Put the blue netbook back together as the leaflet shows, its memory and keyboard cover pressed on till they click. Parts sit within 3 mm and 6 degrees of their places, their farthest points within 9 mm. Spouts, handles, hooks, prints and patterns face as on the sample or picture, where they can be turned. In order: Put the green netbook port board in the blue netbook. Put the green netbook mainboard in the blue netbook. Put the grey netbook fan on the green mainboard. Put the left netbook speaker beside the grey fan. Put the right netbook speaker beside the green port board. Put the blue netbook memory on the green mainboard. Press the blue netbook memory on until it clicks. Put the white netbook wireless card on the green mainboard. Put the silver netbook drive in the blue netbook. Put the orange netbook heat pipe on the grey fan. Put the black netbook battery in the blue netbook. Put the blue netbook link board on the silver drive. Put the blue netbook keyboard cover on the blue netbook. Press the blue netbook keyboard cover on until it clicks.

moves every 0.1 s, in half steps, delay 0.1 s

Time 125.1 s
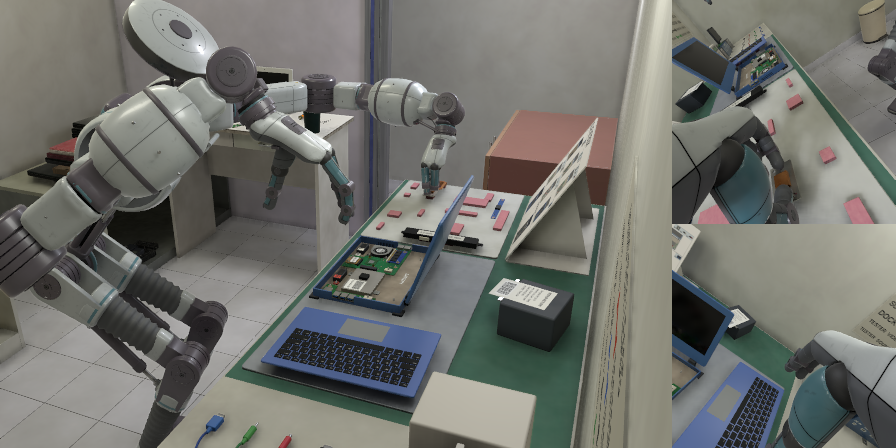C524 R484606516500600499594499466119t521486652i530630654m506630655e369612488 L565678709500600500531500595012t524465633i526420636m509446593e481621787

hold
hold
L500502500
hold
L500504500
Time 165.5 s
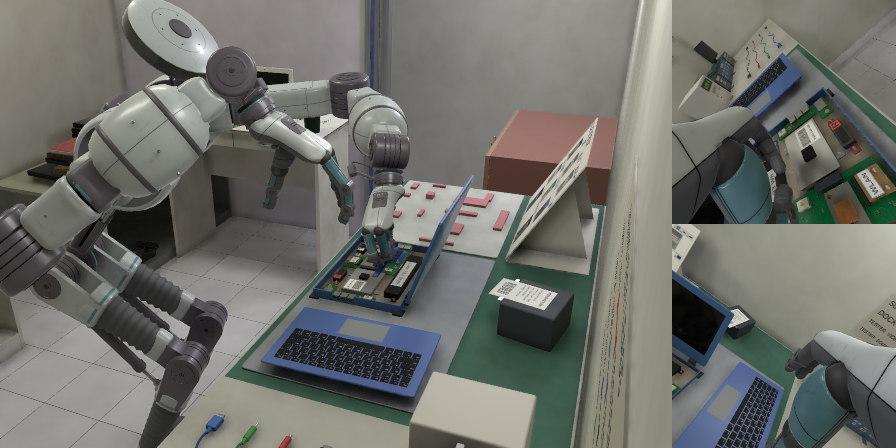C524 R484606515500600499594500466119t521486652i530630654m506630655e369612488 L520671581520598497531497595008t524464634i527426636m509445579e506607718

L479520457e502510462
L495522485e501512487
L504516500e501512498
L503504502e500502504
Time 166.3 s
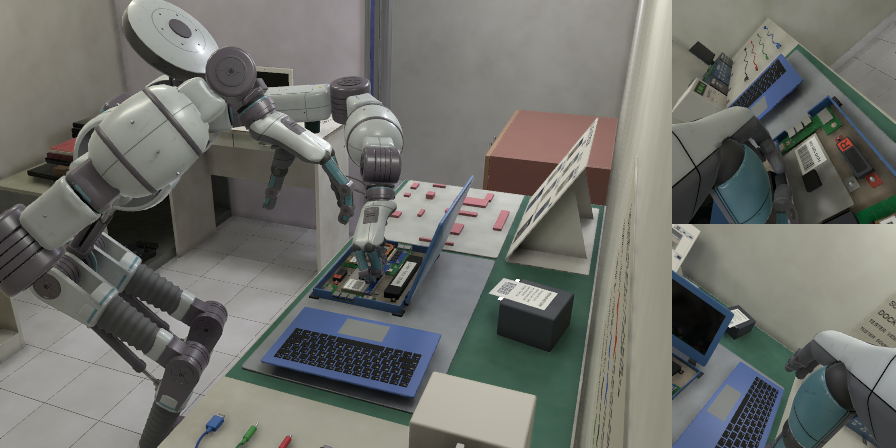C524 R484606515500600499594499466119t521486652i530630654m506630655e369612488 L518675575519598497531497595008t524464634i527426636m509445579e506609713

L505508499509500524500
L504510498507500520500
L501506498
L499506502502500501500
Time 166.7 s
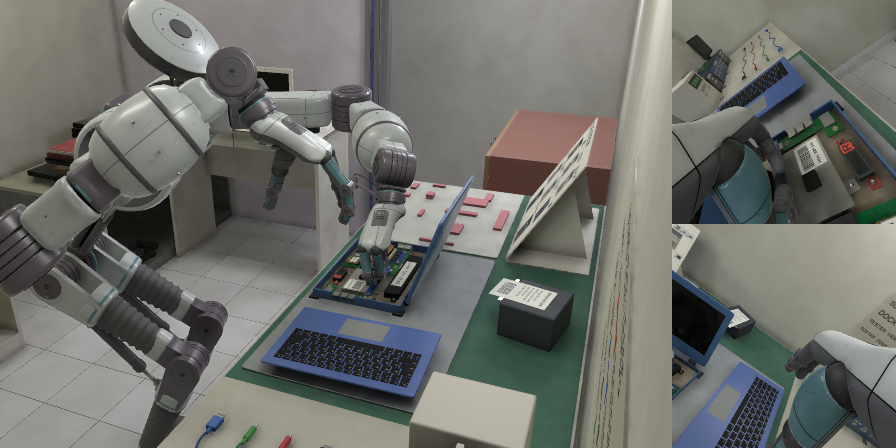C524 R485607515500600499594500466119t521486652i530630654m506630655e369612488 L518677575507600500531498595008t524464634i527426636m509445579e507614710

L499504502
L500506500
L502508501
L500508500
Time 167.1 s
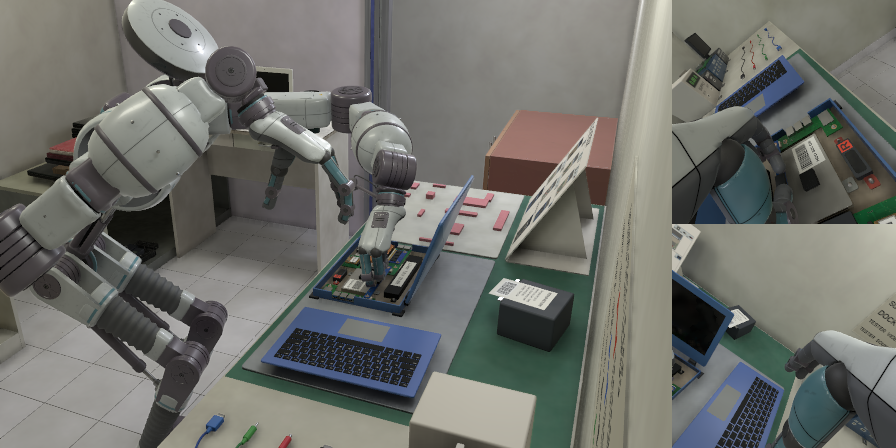C524 R484606515500600499594499466119t521486652i530630654m506630655e369612488 L518678575507600501531497595008t523464634i526426636m509445579e507614709

L500508500
L500510500
L500510500
L500512500
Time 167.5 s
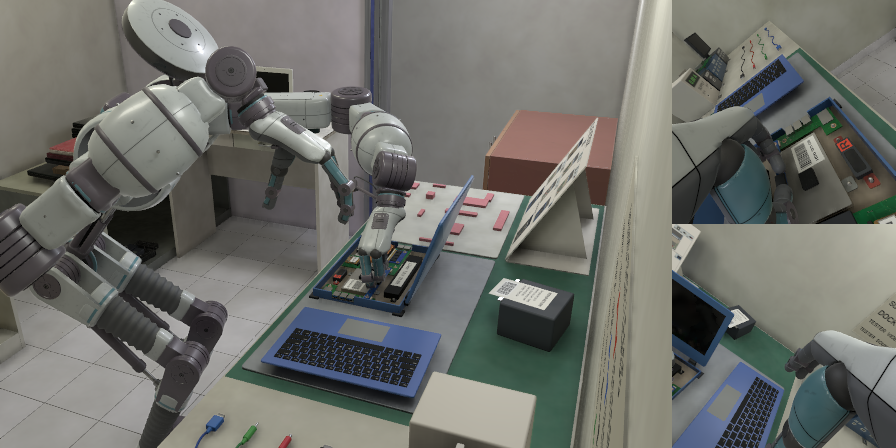C524 R484606516500600499594499466119t521486652i530630654m506630655e369612488 L518679575507600501531497595008t524464634i527426636m509445579e507615709

L500512500
hold
L502512501
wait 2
L500506500t501496499i501505498e500494500
L500502500t500499500i500501500
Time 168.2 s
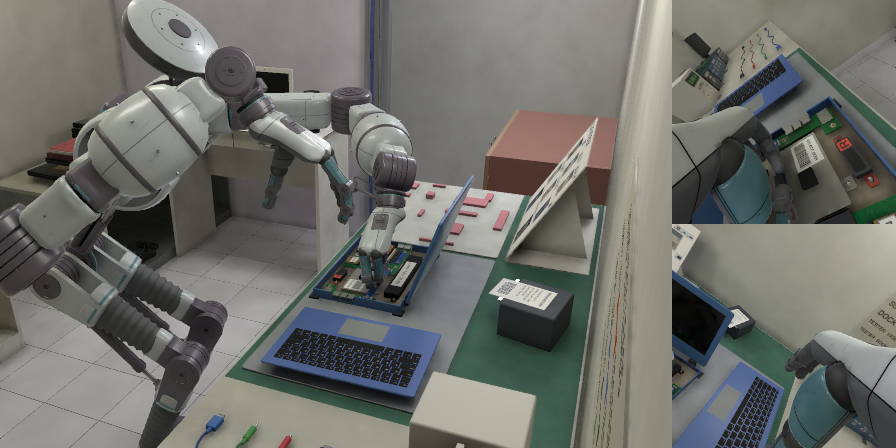C524 R484606516500600499594499466119t521486652i530630654m506630655e369612488 L518679576507600501531497595008t523464634i527425636m509445579e507614709

L500500500t500501500i500499500
L500498500
L500488500t500502500i500498500
L500476504t500502500i500497500m500500501
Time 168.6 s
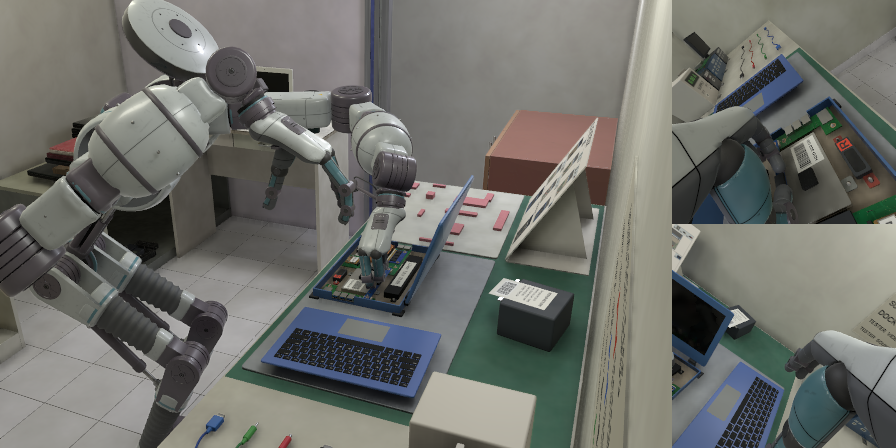C524 R484606515500600499594499466119t521486652i530630654m506630655e369612488 L518678576507600501531497595009t523465634i526425636m509445579e507614709

L505470522500498500500t500501500i499495500m500501507
L514472546499496502500t501499500m500500507e499482548
L525478575499494502500t501498499i500498499m500500507e498490573
L534486599499492502500m500500507e493496596
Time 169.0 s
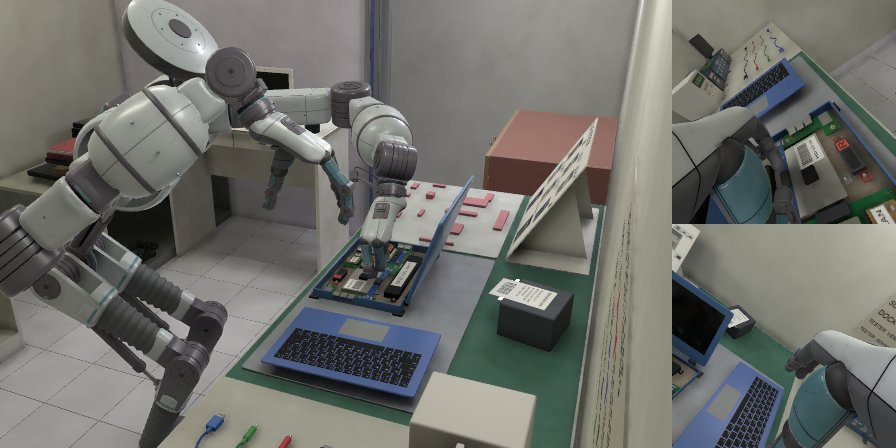C524 R484606515500600499594499466119t521486652i530630654m506630655e369612488 L520672582507600501530497595012t524465634i526420636m509445585e506611719

L537496613499490502500t500498500m500501506e489502603
L538498616499488502500m500500505e483500606
L535504617501488503500e479502602
L536504615501488503500e473506603
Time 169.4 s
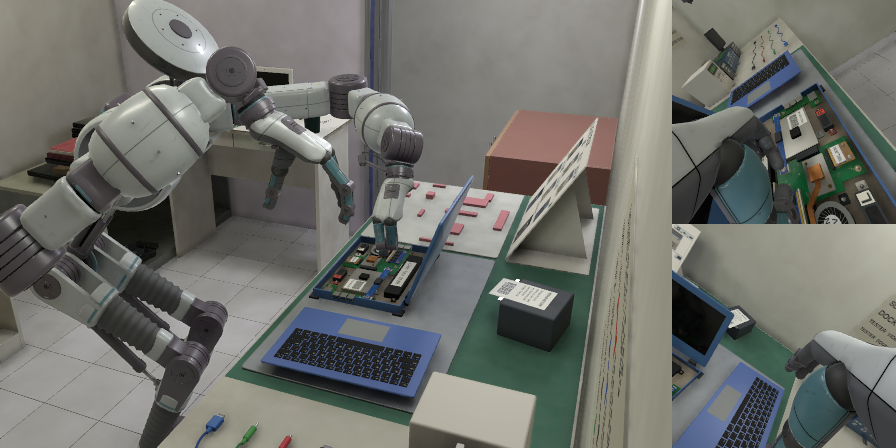C524 R484606516500600499594499466119t521486652i530630654m506630655e369612488 L528671607506600500522499598010t524463633i526420635m509446592e503611743

L536506615500486504500e470508596
L538506616500486504500e466504592
L538506616501486503500e463506590
L535506617501486503500e461510584
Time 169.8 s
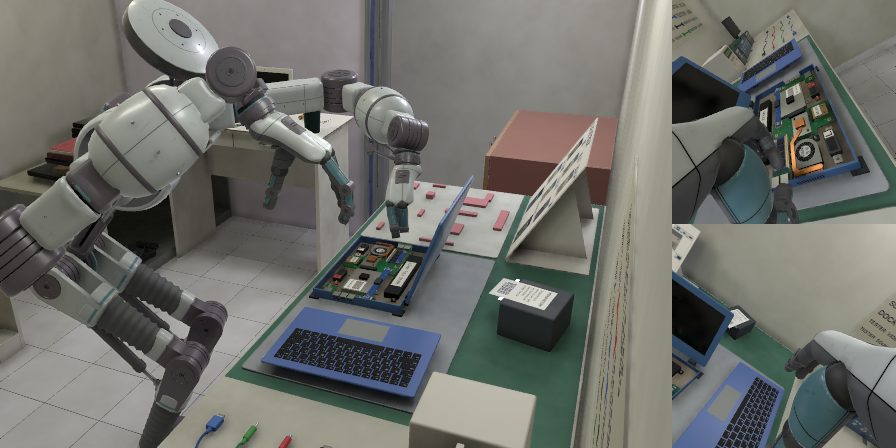C524 R484606516500600499594499466119t521486652i530630654m506630655e369612488 L536672632504600500512500599010t524463633i526420635m509445593e495612764

L536506615501486503500e459508580
L538504616501486503500e455506575
L535506617501488503500e457508568
L538504616502488501500e457506563
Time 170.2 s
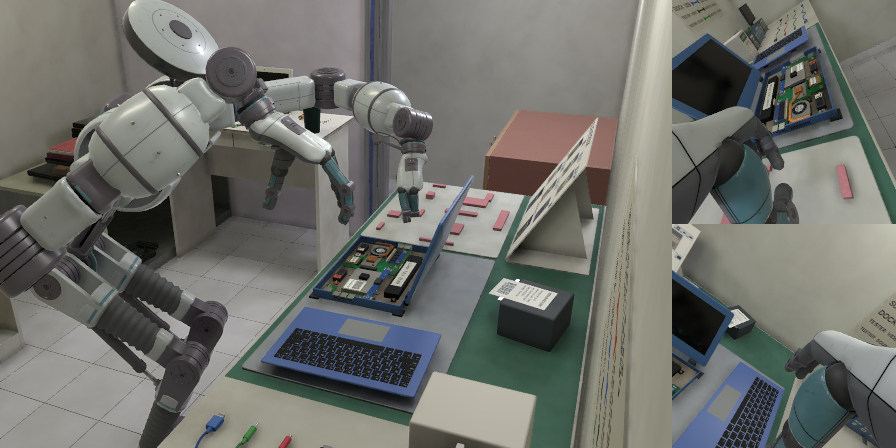C524 R484606515500600499594499466119t521486652i530630654m506630655e369612488 L544674657502600500501500600010t524463633i526420635m509445593e485614781

L538508616501488503500e459508557
L537502613501490503500e456504553
L533506604502490501500e463506543
L527506591502492501500e470504534
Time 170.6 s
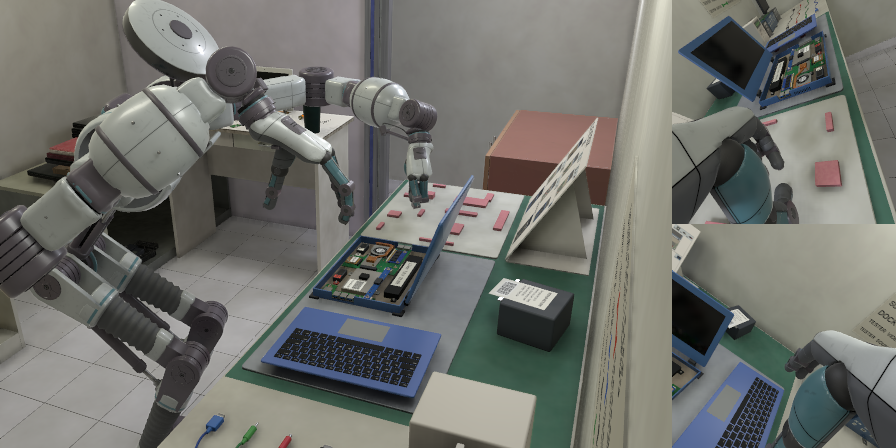C524 R484606515500600499594499466119t521486652i530630654m506630655e369612488 L552675683500600500493500600010t524463633i526420635m509445593e476616793

L519506565502496501500e479502523
L512502538
L505500515
hold
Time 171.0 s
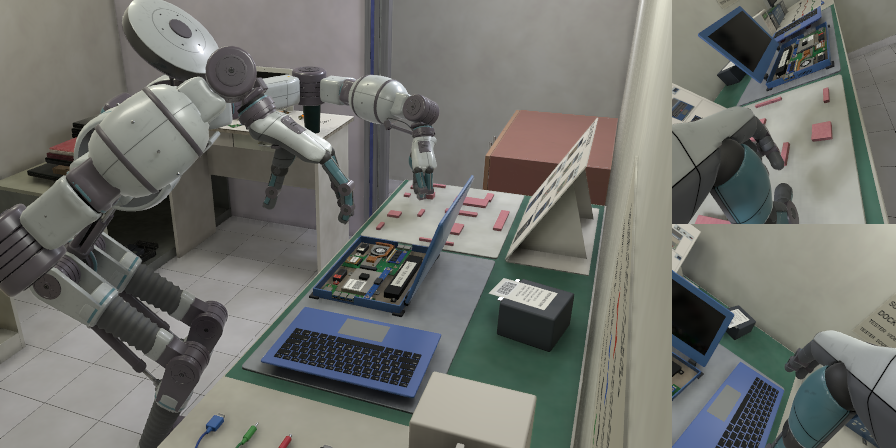C524 R484606516500600499594499466119t521486652i530630654m506630655e369612488 L555675695500600500490500599010t524463633i526420635m509445593e473617796

L500500500500498500500
hold
L500500500
Li500500501
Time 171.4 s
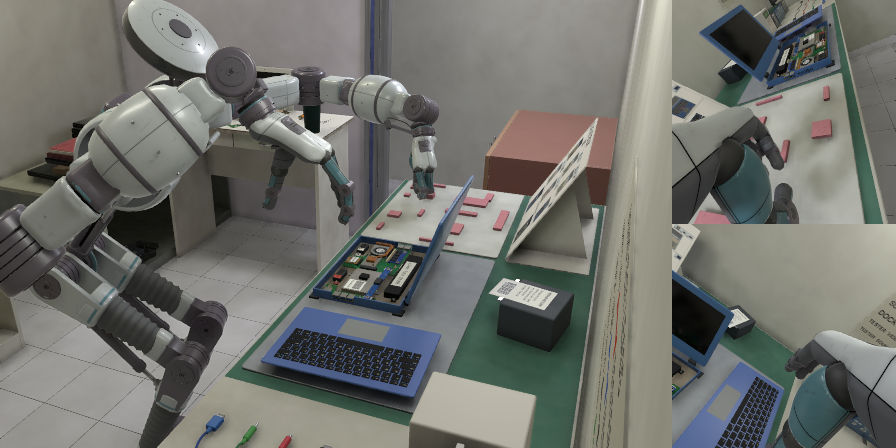C524 R484606516500600499594499466119t521486652i530630654m506630655e369612488 L555676695500600500489500599010t524463633i526420635m509445593e473617796

Lt500504505i498495507
Lt500515515i496480517
Lt499534520i495462518
Lt499540514i497462510
Lt500535504i500471500
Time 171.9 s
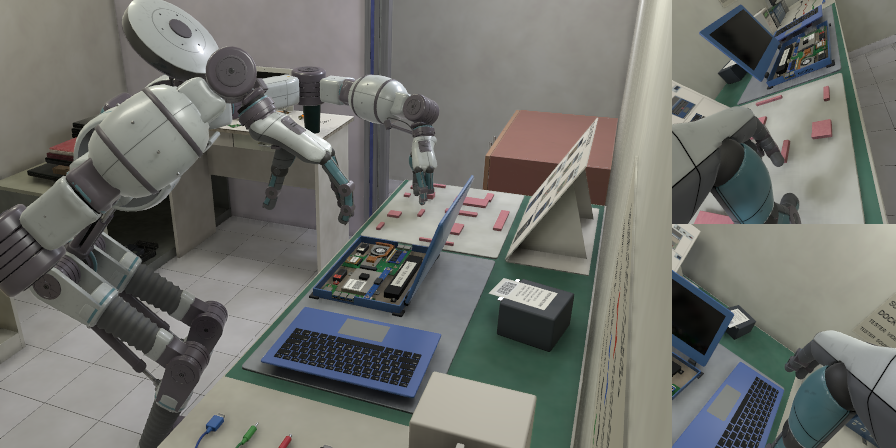C524 R484606515500600499594499466119t521486652i530630654m506630655e369612488 L555676695500600500489500599048t524486652i521390655m509445593e473617796

Lt498520498
hold
hold
hold
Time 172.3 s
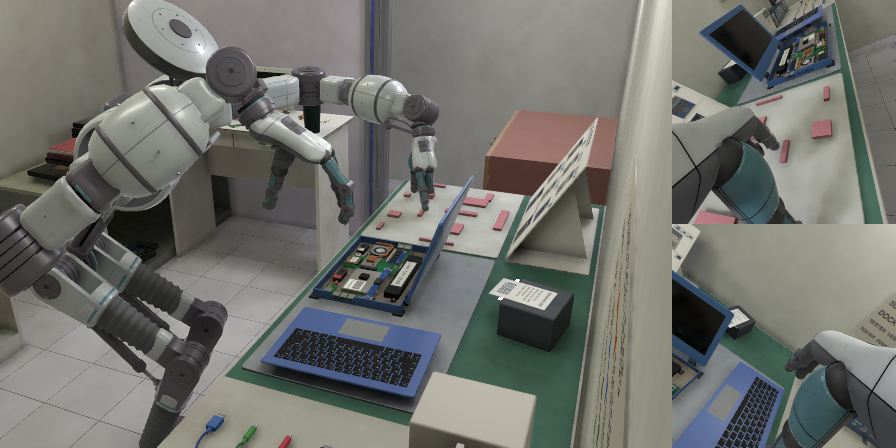C524 R484606515500600499594499466119t521486652i530630654m506630655e369612488 L555676695500600500489500599085t521513652i522370653m509445593e473617796

Ri499500500m500494500
Ri496500500m500465495
Ri494500499m501435470
Ri493500499m502436449
Rm503461446
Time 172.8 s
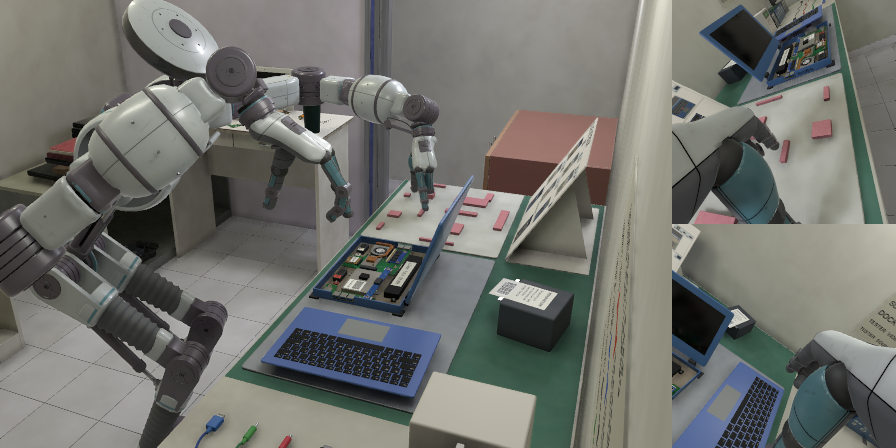C524 R484606515500600499594499466097t521486652i525629653m506579639e369612488 L555676695500600500489500599085t521513652i522370653m509445593e473617796

Rm502486466
hold
Rm500499496
hold
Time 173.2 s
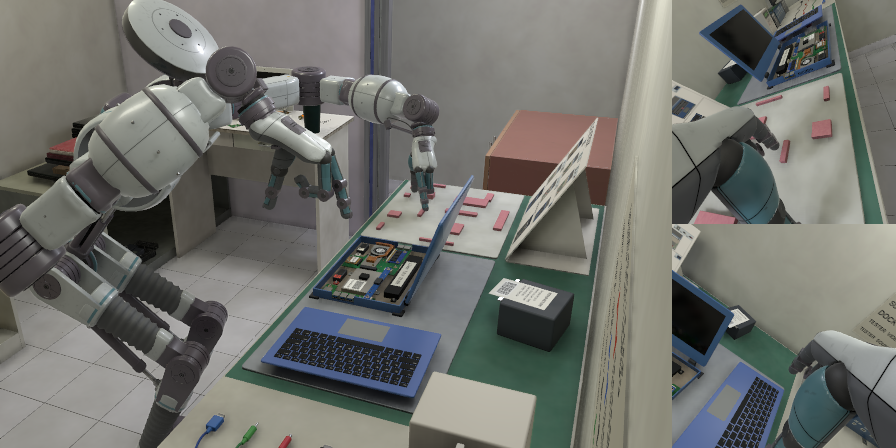C524 R484606515500600499594499466085t521486652i522630653m508554594e369612488 L555676695500600500489500599085t521513652i522370653m509445593e473617796

R500496500 L500496500e501506498
R500488500e497488501 L500486500e499518497
R497478501e496476500 L502476501e498520496
R497468501e496468500 L502470501e499512495
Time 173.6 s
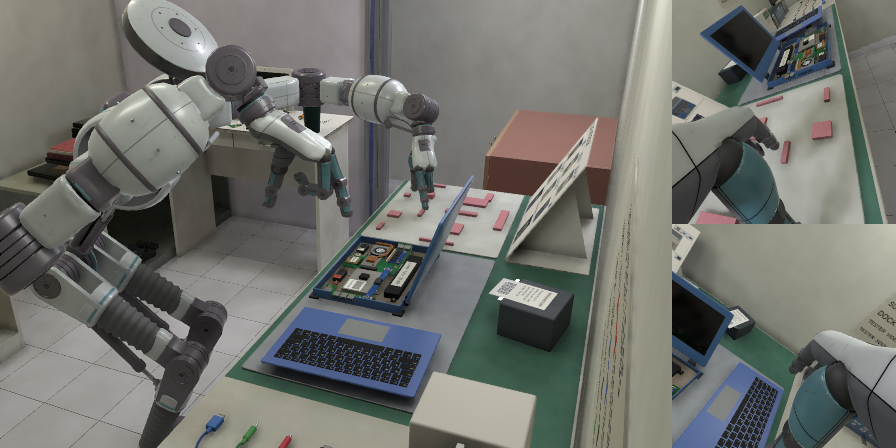C524 R484604515500600499594499466085t521486652i522630653m508554593e369609488 L555673695500600500489500599085t521513652i522370653m509445593e473619796

R500460500e497460501 L500460500e497502493
R500456500e497454501 L498454499e497492493
R500448500e500454500 L500446500501500498500e498488492
R500442500e507456500 L500442500e499486490
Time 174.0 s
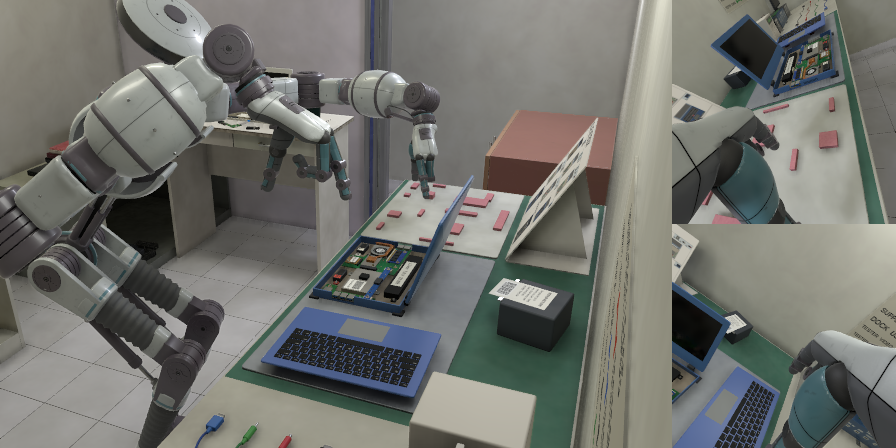C524 R484595515500600499594499466085t521486652i522630653m508554593e369600488 L555664695500600500489500599085t521513652i522370653m509445593e472618794

R500444500e507458500 L500446500e499482490
R500454500e500460500 L500454500e499476490
R500454500499500497500e500460500 L500454500e499474490
R500456500e500462500 L500456500e500476493
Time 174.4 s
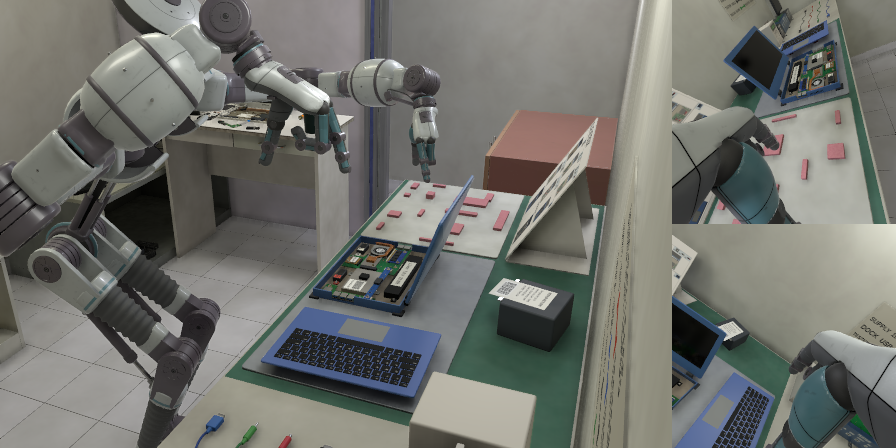C524 R484583515501600499594499466085t521486652i522630653m508554593e370591488 L556652695501600500489500599085t521513652i522370653m509445593e471613792

R499460502500500500500e502464501 L500460500e498476492
R500460500e504464500 L501458498e498474492
R500460500e503464499 L501458498e498474492
R498460499e500464500 L500460500e497474493
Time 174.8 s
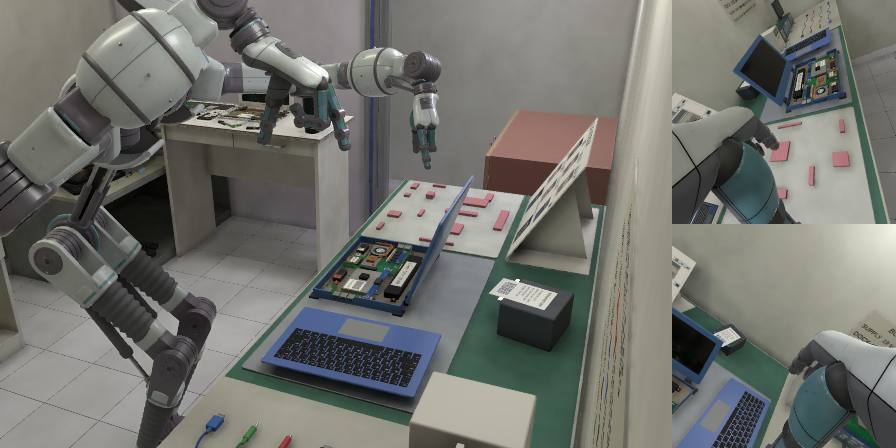C524 R484574516501600499594499466085t521486652i522630653m508554593e371583488 L556642695501600500489500599085t521513652i522370653m509445593e471608791

R498460499e500464500 L500460500e497472493
R500460500e500464500 L500460500e498472492
R500462500e500464500 L500462500e496472491
R500458500e499462502 L500460500e495470492
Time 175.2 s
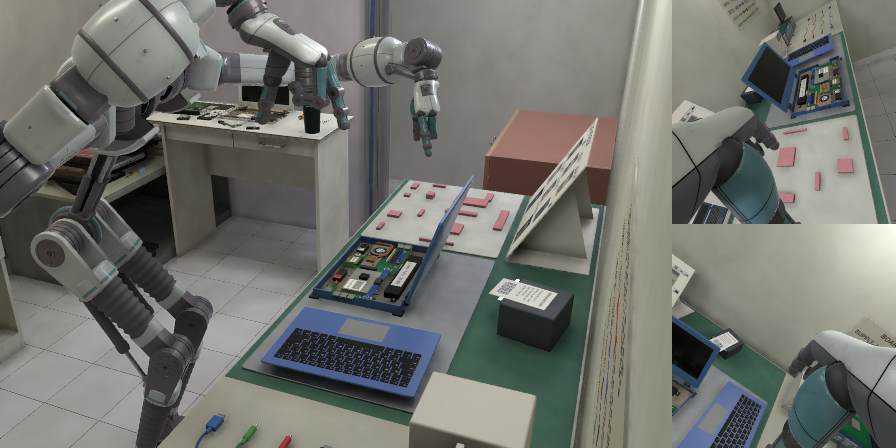C524 R484565516501600499594499466085t521486652i522630653m508554593e371575488 L556634695501600500489500599085t521513652i522370653m509445593e471602789

R500462500e497462501 L500458500e495468492
R499458502e499464502 L500458500e495470490
R499460502e497460501 L500458500e493468489
R500458500e495458501 L500456500499500497500e493464489
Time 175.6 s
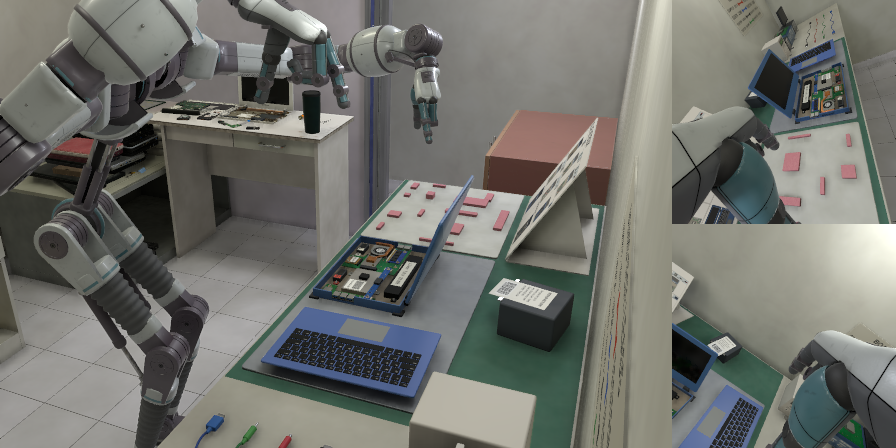C524 R483556516501600499594499466085t521486652i522630653m508554593e371566488 L556624695501600500489500599085t521513652i522370653m509445593e470595787

R500456500499500497500e496458502 L500456500e491466488
R500456500e496460502 L499458502500500500500e493466484
R500460500500500500500e499460502 L500462500e492468481
R500464500e501462503 L500466500e492470479
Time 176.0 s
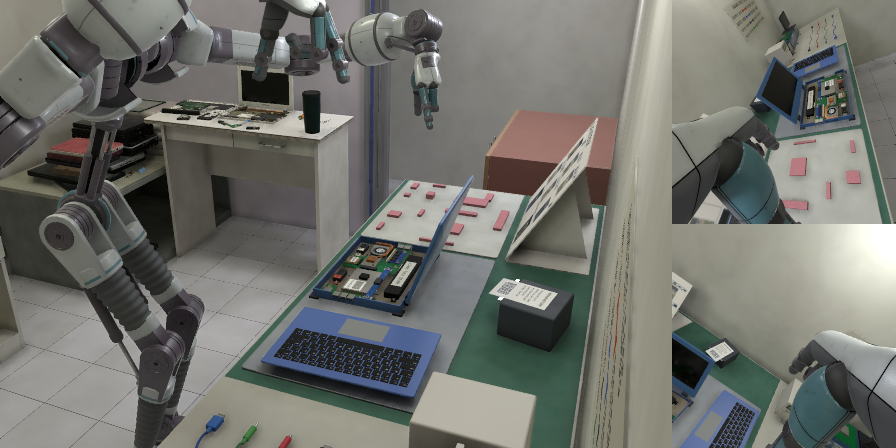C524 R483547516502600499594498466085t521486652i522630653m508554593e371557489 L556615695501600500489500599085t521513652i522370653m509445593e468588784

R503470499e496462502 L500474500e487472478
R503482499499500502500e493464503 L498484499502500501500e488478477
R503492499e498480503 L500498500501500503500e492494479
R504504500501500503500 L500508500e498512485
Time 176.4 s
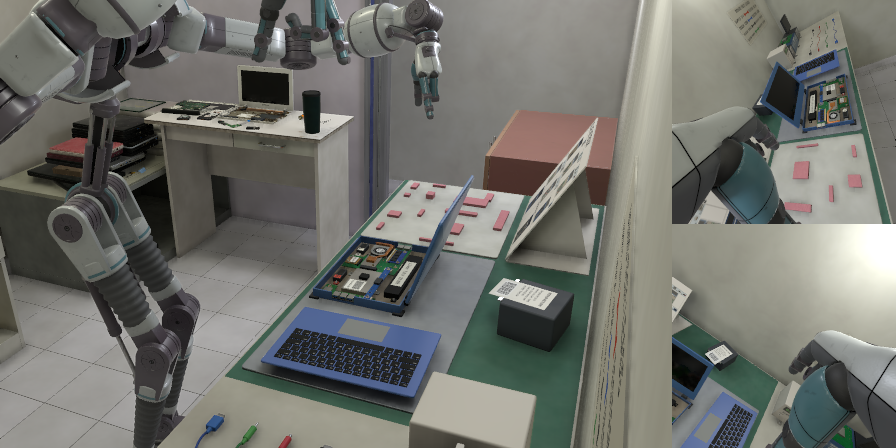C524 R484541515501600499594499466085t521486652i522630653m508554593e370550490 L555610695501600500489500599085t521513652i522370653m509445593e465583779

L500508500e500514493
L502498501
hold
hold
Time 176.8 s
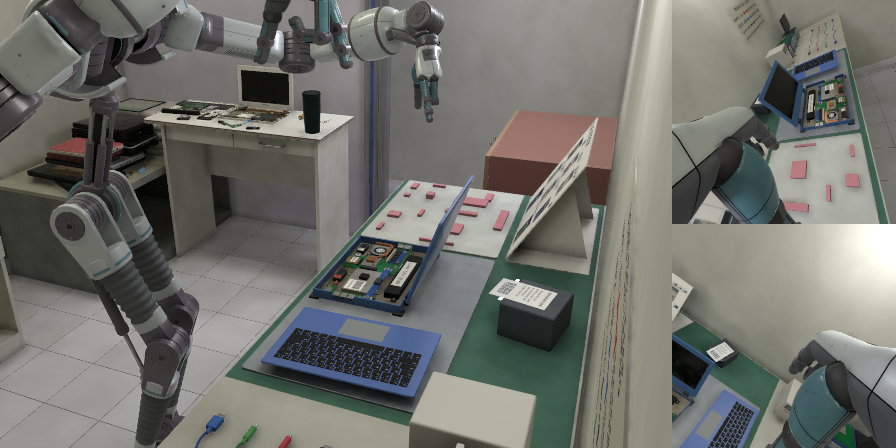C524 R485542516500600499594500466085t521486652i522630653m508554593e371551490 L556612695500600500489500599085t521513652i522370653m509445593e465585778

hold
B500499499
B500496497
R501500498 B500492494
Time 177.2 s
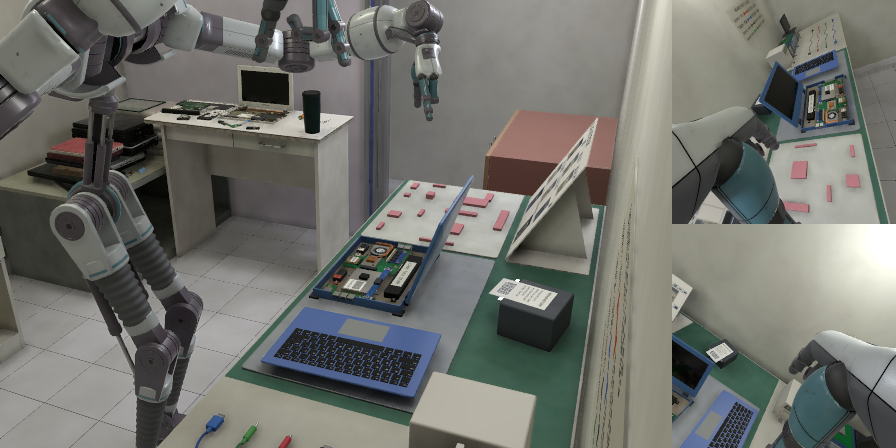C524 R484542515500600499594500465085t521486652i522630653m508554593e370551489 L555611695500600500489500599085t521513652i522370653m509445593e465585777

B500489492
B500486489
B500482487
B499479485
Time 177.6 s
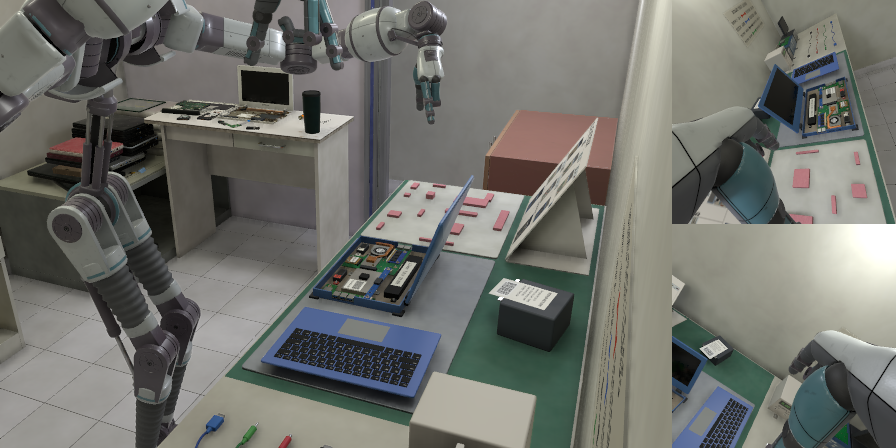C524 R479542506500600499593500463085t521486652i522630653m508554593e364551483 L556611684500600500492500600085t521513652i522370653m509445593e468585767

B499477483
B499474480
B500472478
L499498497 B500469477
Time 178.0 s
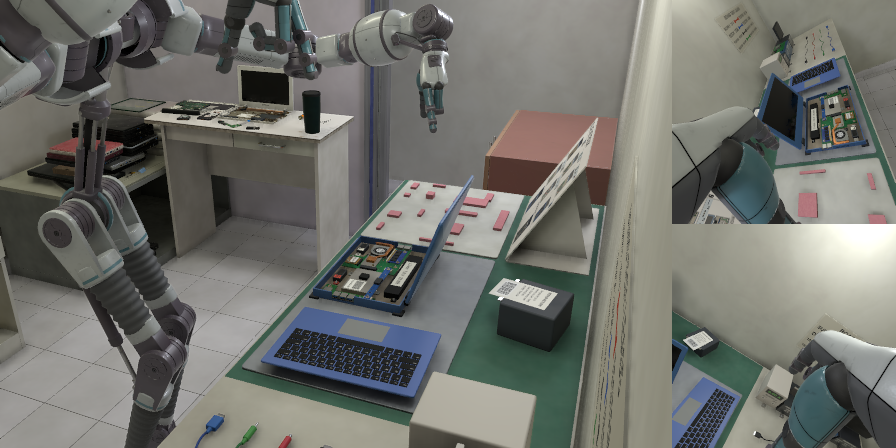C524 R469542490500600499591500458085t521486652i522630653m508554593e352551472 L555611662500600500498500600085t521513652i522370653m509445593e473585750

B499467476
B499466475
B499464473
B499463472
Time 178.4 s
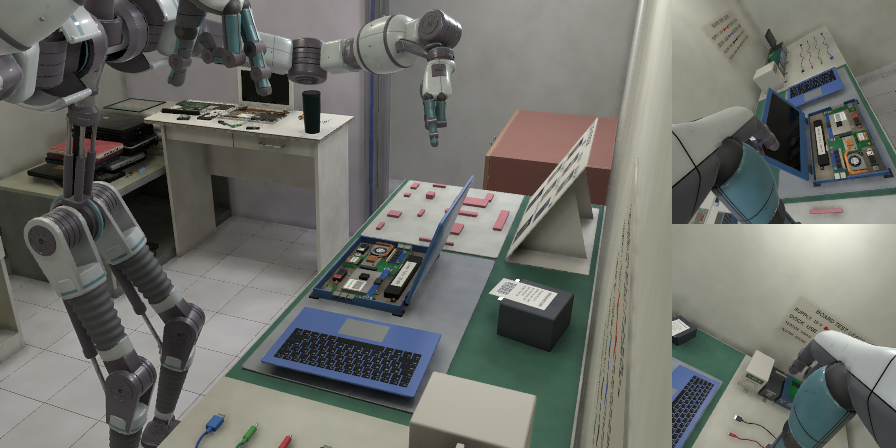C524 R454542467500600499587500451085t521486652i522630653m508554593e335551458 L553611633500600500505500600085t521513652i522370653m509445593e477585726

B498462471
B498462471
B499461471
B499461471
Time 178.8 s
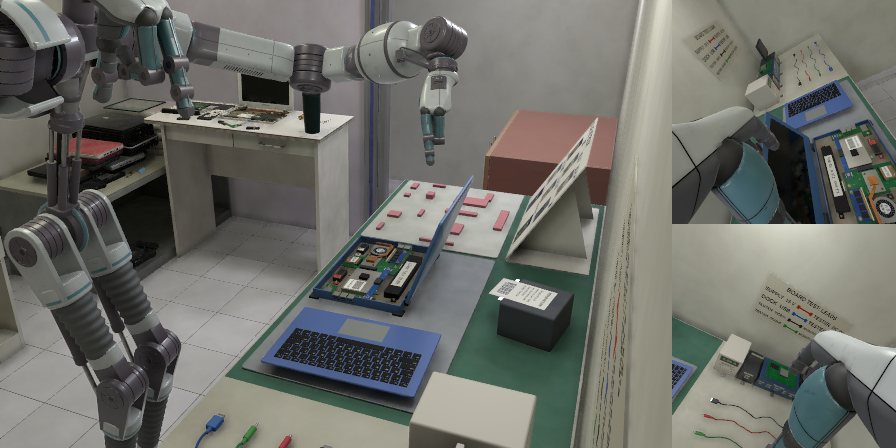C524 R434542443500600499583500444085t521486652i522630653m508554593e315551444 L547611599500600500514500599085t521513652i522370653m509445593e480585698

B499461471
B499462471
B499463472
B499464473
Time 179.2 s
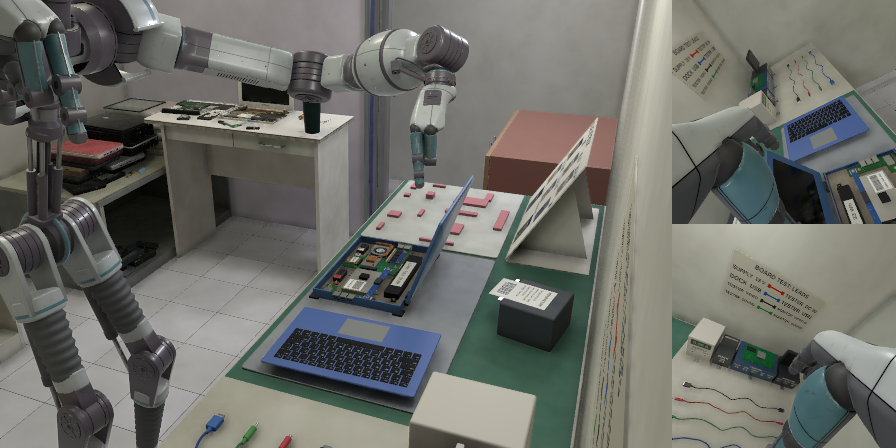C524 R412542420500600499577500437085t521486652i522630653m508554593e293551432 L539611566500600500523500597085t521513652i522370653m509445593e480585671

L499498502500500500500 B499465474
B499467475
B499469477
B499472479
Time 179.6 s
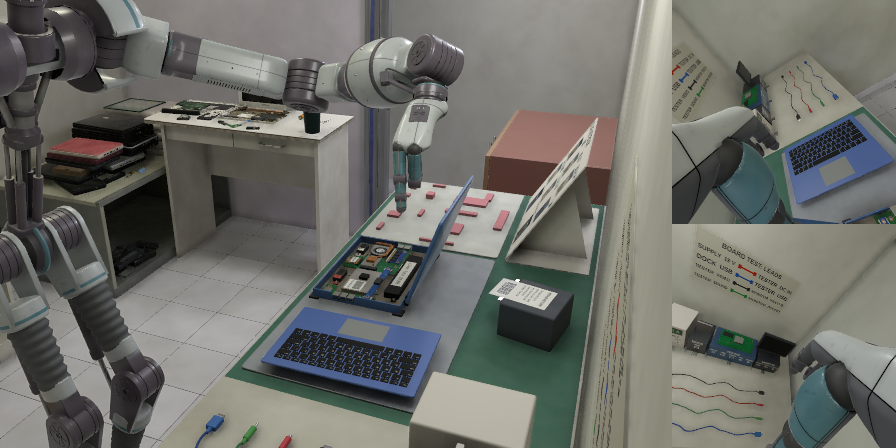C524 R391542401500600500572500431085t521486652i522630653m508554593e274551423 L528611537500600500530500595085t521513652i522370653m509445593e479585647

B499474481
B500477482
B500480484
B500482487
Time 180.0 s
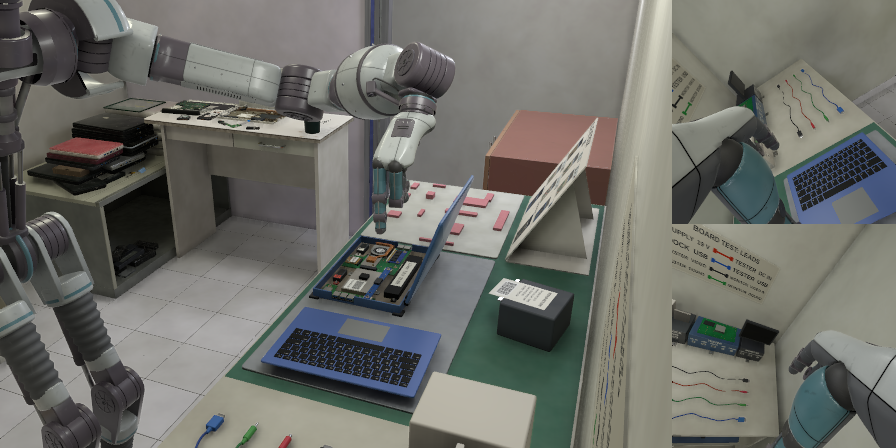C524 R374542389500600500568500427085t521486652i522630653m508554593e260551418 L519611517500600500536500593085t521513652i522370653m509445593e476585630

B500485490
B500489492
B500492494
B500496496
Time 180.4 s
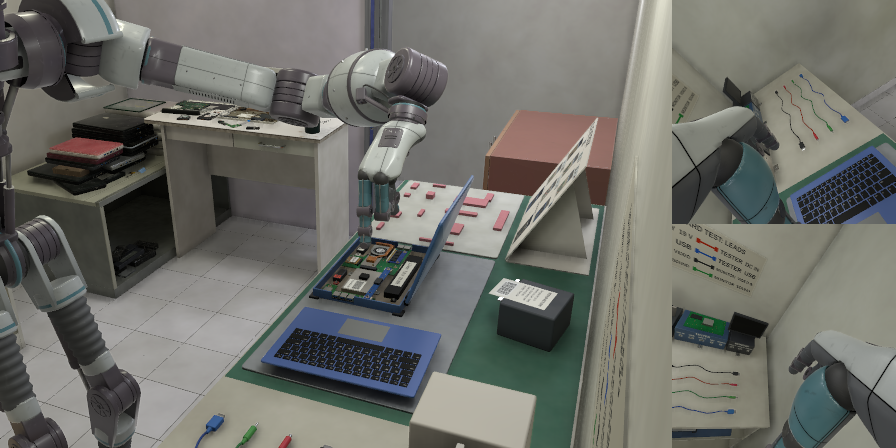C524 R365542383500600500566500425085t521486652i522630653m508554593e253551415 L514611506500600500538500592085t521513652i522370653m509445593e475585622

hold
hold
hold
hold
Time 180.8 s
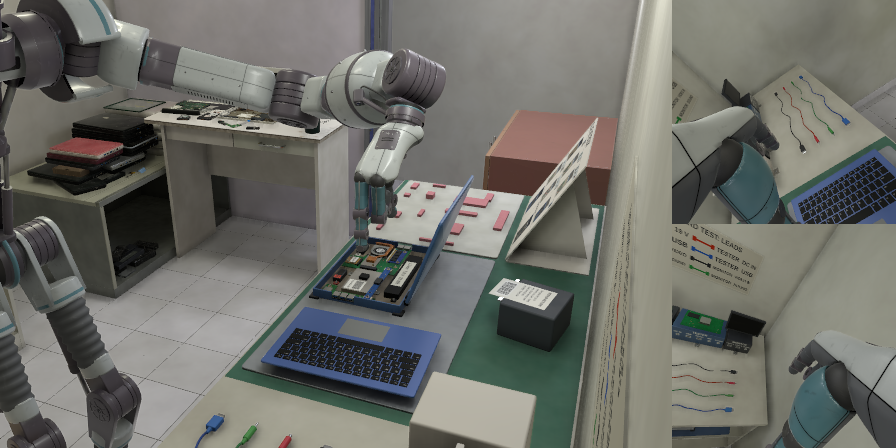C524 R364542383500600499565500424085t521486652i522630653m508554593e252551415 L514611505500600500539500592085t521513652i522370653m509445593e475585621

hold
hold
hold
hold
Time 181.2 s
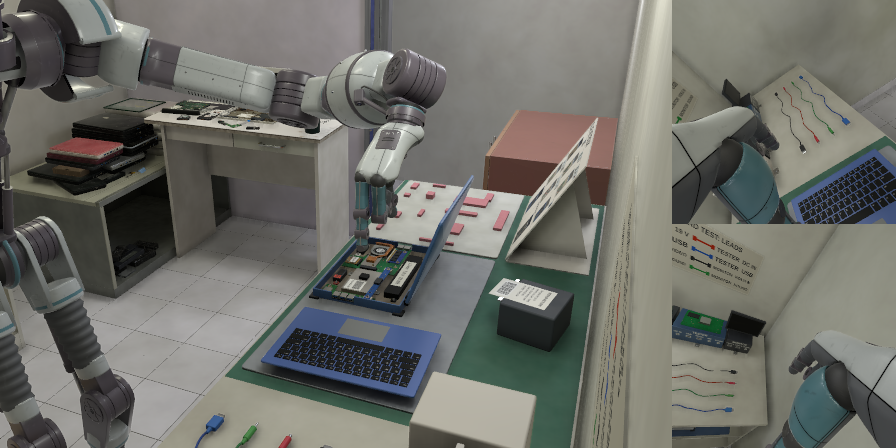C524 R364542382500600499565500424085t521486652i522630653m508554593e252551415 L514611505500600500539500592085t521513652i522370653m509445593e475585621

hold
hold
hold
hold
hold
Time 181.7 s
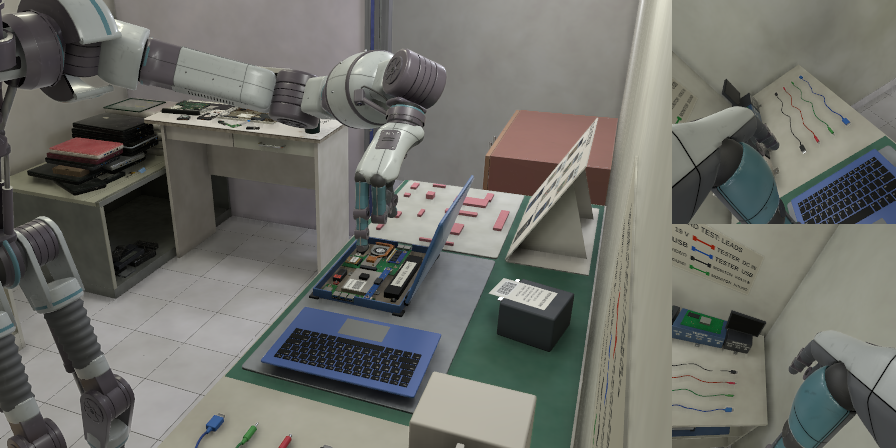C524 R364542382500600499565500424085t521486652i522630653m508554593e252551415 L514611505500600500539500592085t521513652i522370653m509445593e475585621

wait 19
R507506504t500502500i500491502 L501504498t500493501i499509502
R516512512500502500500t500505501i500488502 L504506498t500490501i499512502
R534526525500506500500t500508501i500486501 L507510497t500487501i500514501
R555540537500508500500t500509501i500488500 L507512497t500488500i500512500
